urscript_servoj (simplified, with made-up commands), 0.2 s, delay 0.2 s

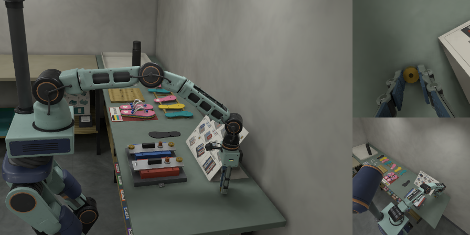R joints 8 76 -22 47 24 60 -12, 674 -194 759, 0 -1 -100, 24 97 -1, 26. Torso joints 352. Base. Camera 137 -1208 1559, 27 87 -41, 96 -26 8
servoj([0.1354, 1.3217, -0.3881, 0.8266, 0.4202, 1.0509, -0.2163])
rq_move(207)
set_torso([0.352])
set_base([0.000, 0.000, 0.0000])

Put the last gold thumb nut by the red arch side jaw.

servoj([0.1293, 1.2628, -0.3918, 0.8544, 0.4089, 1.0823, -0.2164])
rq_move(225)
set_base([0.000, 0.000, -0.0001])
